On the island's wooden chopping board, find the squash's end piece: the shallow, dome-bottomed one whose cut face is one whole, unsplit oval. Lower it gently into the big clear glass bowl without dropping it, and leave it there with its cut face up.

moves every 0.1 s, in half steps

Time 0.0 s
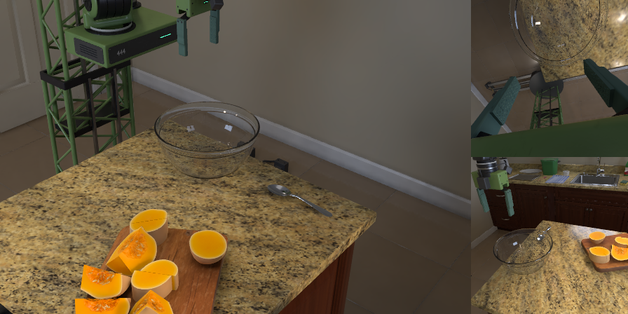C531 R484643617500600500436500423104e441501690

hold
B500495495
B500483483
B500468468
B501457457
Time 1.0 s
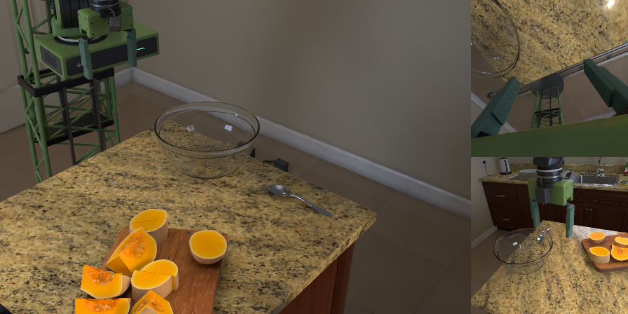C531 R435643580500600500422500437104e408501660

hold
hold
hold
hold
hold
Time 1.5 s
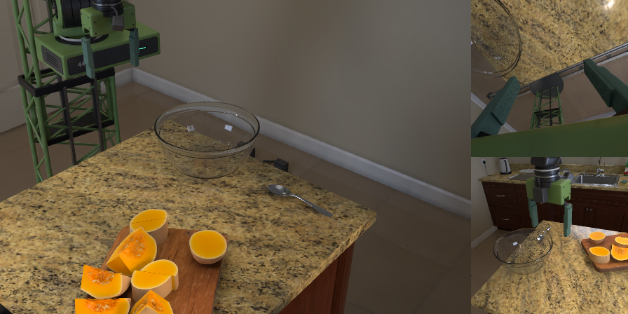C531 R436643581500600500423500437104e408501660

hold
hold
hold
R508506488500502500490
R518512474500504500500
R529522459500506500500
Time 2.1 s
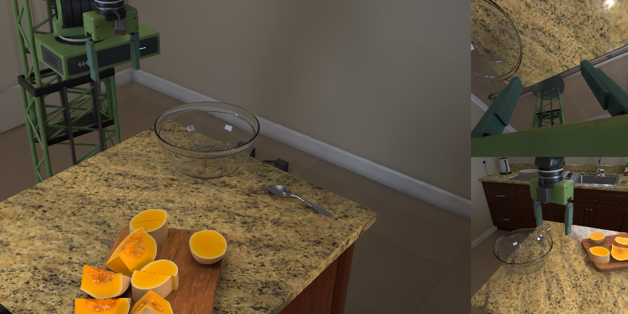C531 R439645577500600500421500438094e409502658

R537526446500508500500
R547532433500510500500
R554538424500512500500
R555538420500514500500
R555538420498514499500
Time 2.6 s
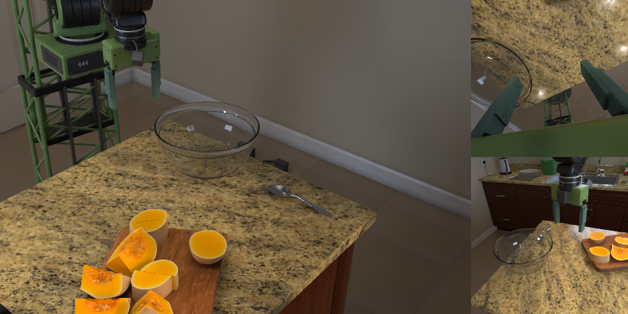C531 R452654558500600501415500448094e419514641

R557538421498512499500
R557538421498512499500
R555540420498514499500
R555538420498514499500
R555538420500512500500
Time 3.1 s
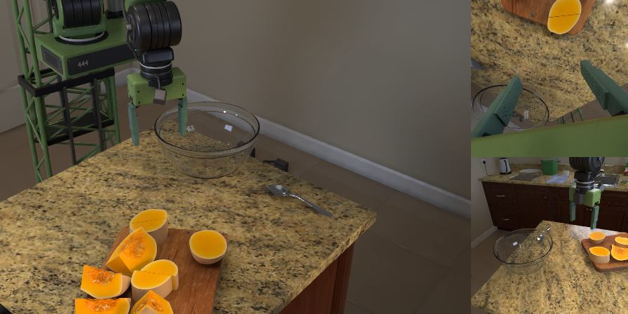C531 R468665536499600500409500459094e430532623

R555538420500512500500
R555540420499512498500
R554540422499512498500
R552542424498512499500
R552546424498512499500
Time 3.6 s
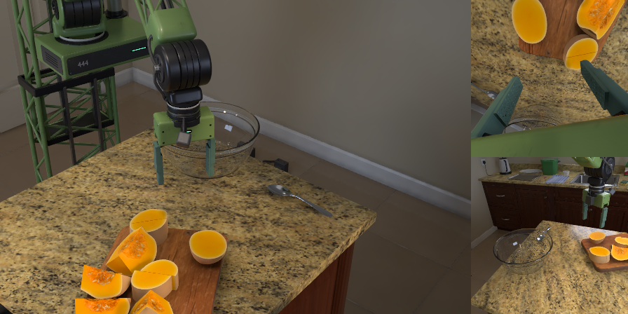C531 R483676514500600501405500469094e440553607

R550554429498514499500
R546562436498512499500
R536566450498510499500
R526564462498508499500
R516556475
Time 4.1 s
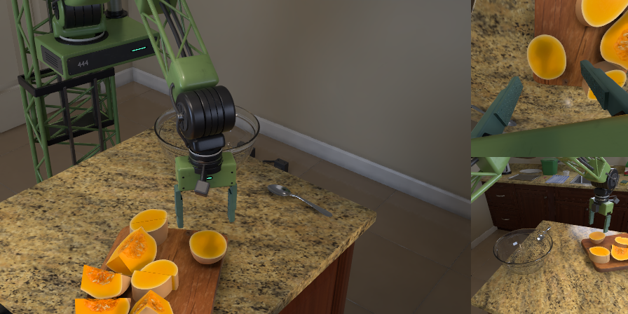C531 R493693500500600500402500479094e448578595

R508550486
R504536495
R501524498
R500512500
R500504500
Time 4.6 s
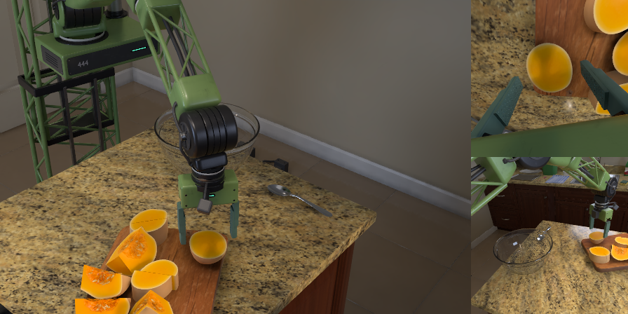C531 R493700499500600500402500479094e449584592

hold
hold
R499514502
R501528502502500501500
R502532501
R500528500
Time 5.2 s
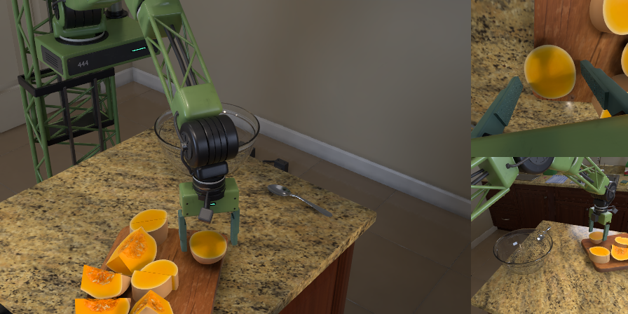C531 R494706499500600501402500479094e450587591

R499520502
R500516500
R500510500
hold
R500500500500500500478
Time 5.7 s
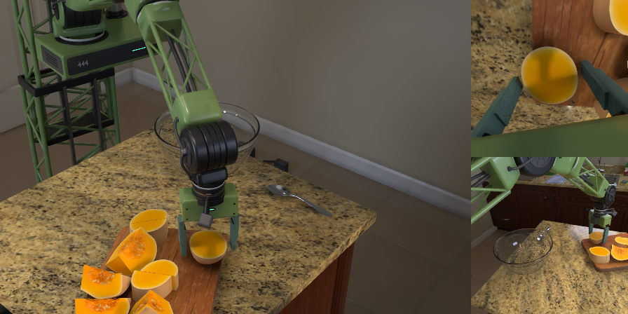C531 R494708499500600500402500479094e450589590

hold
hold
hold
hold
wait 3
R500488500
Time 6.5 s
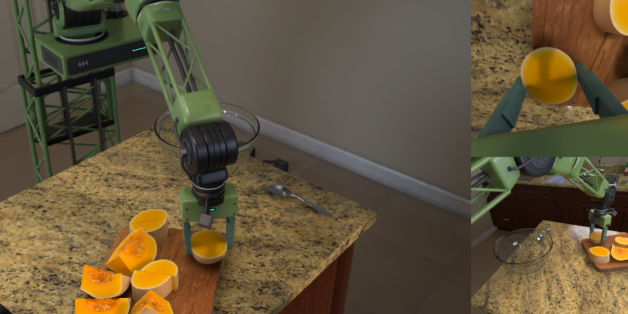C531 R494708499500600500402500479076e450589590

R500474500
R500458500
R500446500
R500434508
R499428516
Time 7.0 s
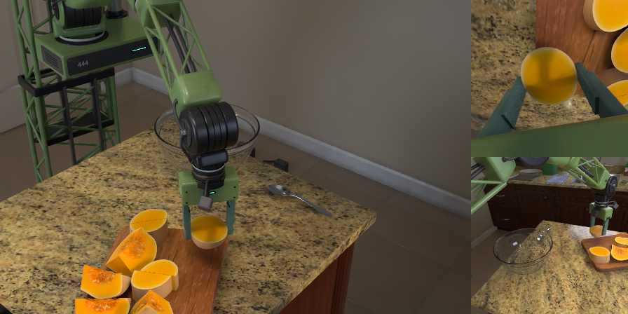C531 R494697500500600500402500479076e449582593

R500440523
R500460523
R500480515
hold
hold
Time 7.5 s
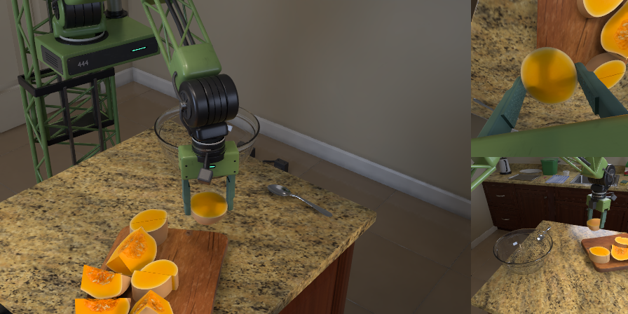C531 R493687504500600500402500479076e448573598

hold
R499494516
R498490535
R498482556
R498480570
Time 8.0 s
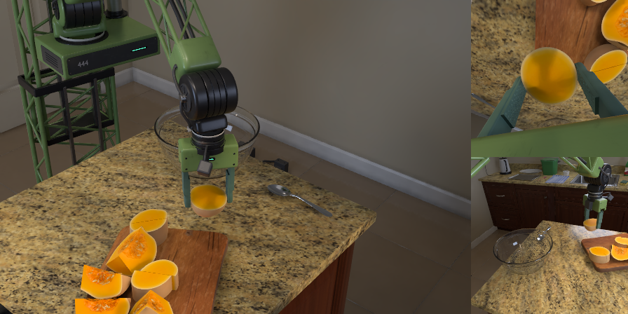C531 R493685511500600500402500479076e448566602

R497476587
R496472597
R495472603
R497478603
R498482606
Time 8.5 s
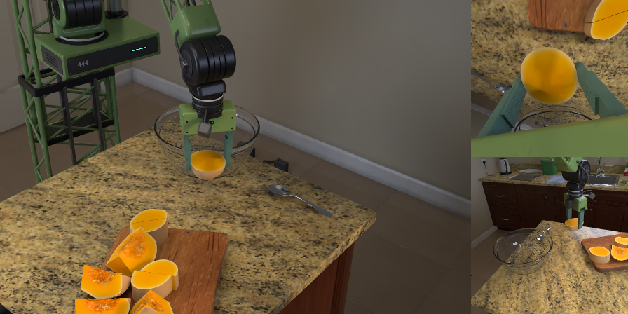C531 R492679537500600500402500479076e447546618

R496486605
R496488605
R496492605
R496496605
R496498605
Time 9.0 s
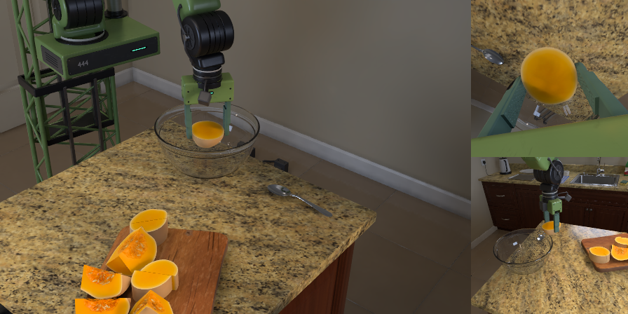C531 R491677567500600500402500479076e447530634

R497502603
R497510603
R496532597
R498552585
R499572560
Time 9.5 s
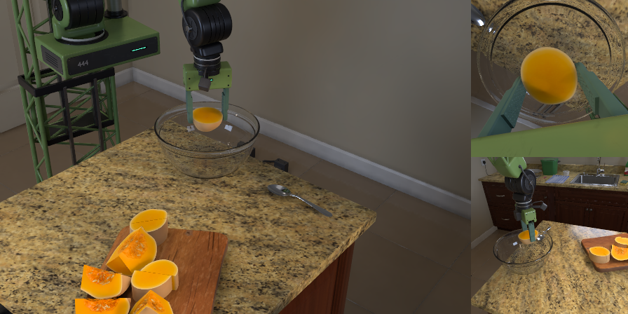C531 R490684594500600500402500479076e451524645

R499582539
R499580518
R500574508
R499562502
R500552500
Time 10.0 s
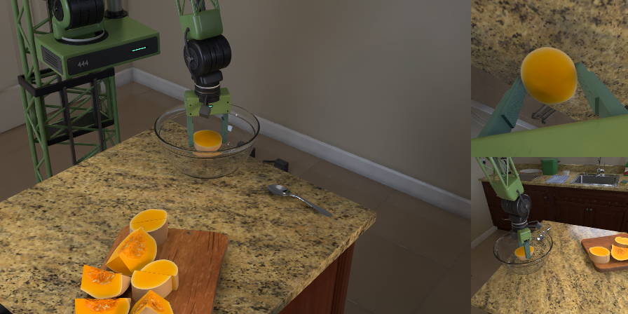C531 R490704599500600500402500479076e460536636

R500540500
R500530500
R500522500
R500516500
R500512500
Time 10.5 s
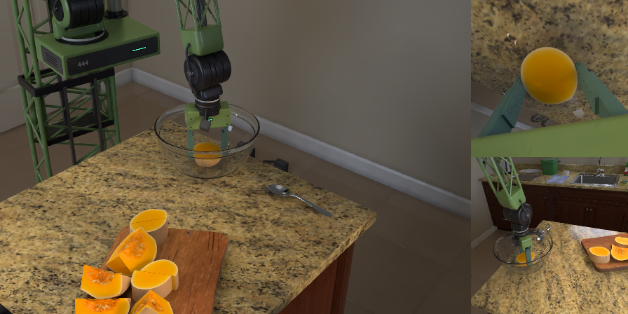C531 R490713599500600500402500479076e464542632

R500510500
R500506500
hold
hold
R500502500500500500515
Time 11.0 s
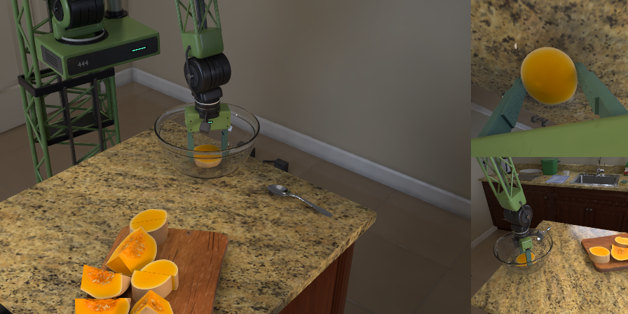C531 R490714599500600500402500479076e464543631

hold
hold
hold
R500494500
R500484500
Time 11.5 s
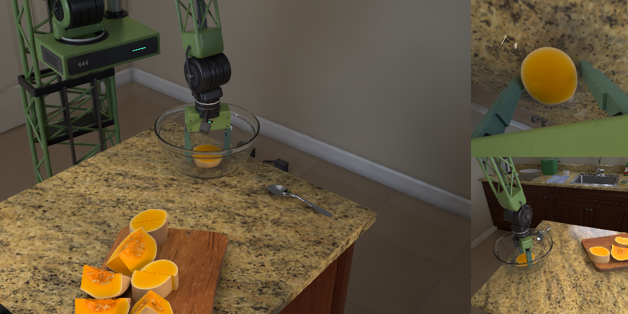C531 R490713599500600500402500479091e464543632

R500468500500500500513
R500454500
R500438500
R500424500
R500412500
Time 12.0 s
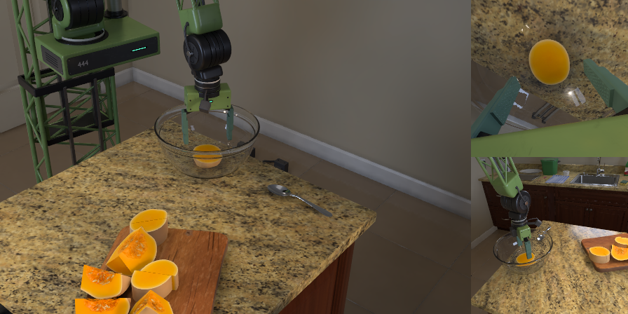C531 R490697599500600500402500479104e458532639

R500408500
R500412500
R500422500
R500436500
R501452498
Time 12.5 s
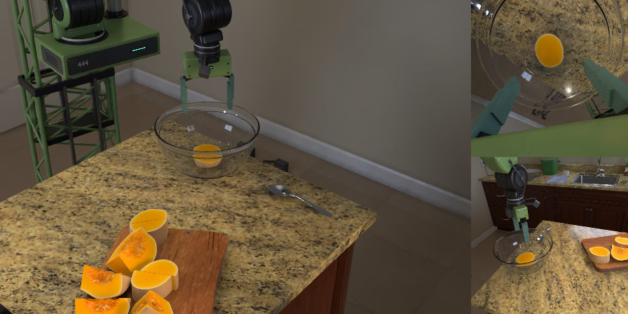C531 R490676599500600500402500479104e449519651

R501472498
R500490500
hold
hold
hold
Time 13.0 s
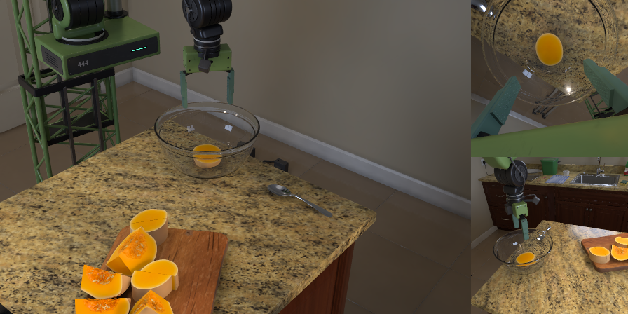C531 R490673599500600500402500479104e447517653

R500500500
hold
hold
hold
hold
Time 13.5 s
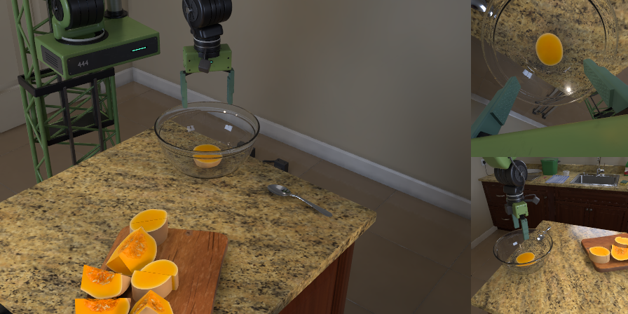C531 R490673599500600500402500479104e447517653

done
